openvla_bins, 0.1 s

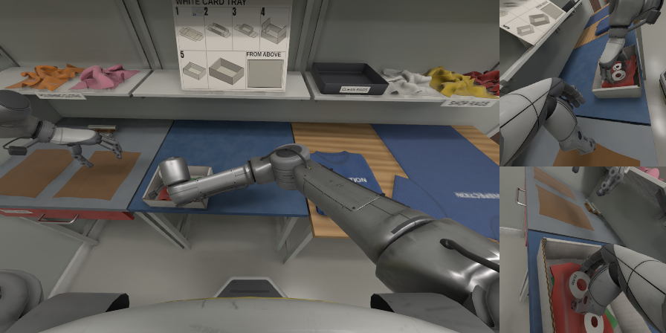R -317 89 698, -2 63 78, -71 -56 43, 50, tips 13 15 134, 25 81 136, 7 82 135, -11 75 131. L -538 -25 615, -1 64 77, -82 44 -37, 75, tips 11 -6 134, 25 -96 135, 7 -97 135, -11 -97 132. Base. Head 0 50. Camera 630, 0 -64 -77

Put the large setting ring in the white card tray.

128 128 128 128 128 128 86 129 128 128 128 127 128 128 128 128 128 127 128 128 128 128 128 128 128 183 128 128 128 128 128 128 128 128 128 128 128 128 128 128 128 128 128
